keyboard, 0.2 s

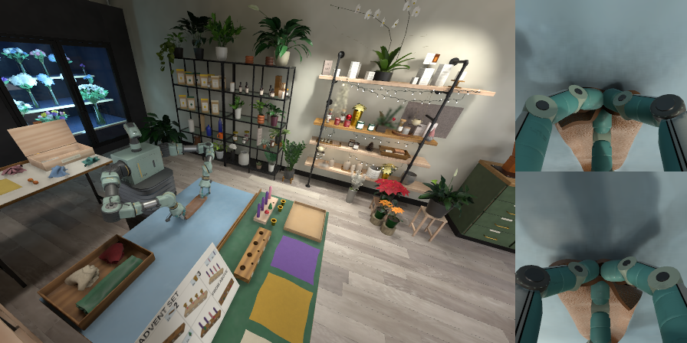R -478 1022 1014, 13 93 33, -64 -18 75, 4, tips 0 -11 144, 8 4 142, -10 5 143. L -386 1023 1248, -12 94 -33, 98 17 12, 2, tips 0 10 144, 7 -2 142, -10 -5 144. Base. Camera 1039, 3 51 86, 100 -6 0

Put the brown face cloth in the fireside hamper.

R> r13 x4 L> d1 r14 i1 x2
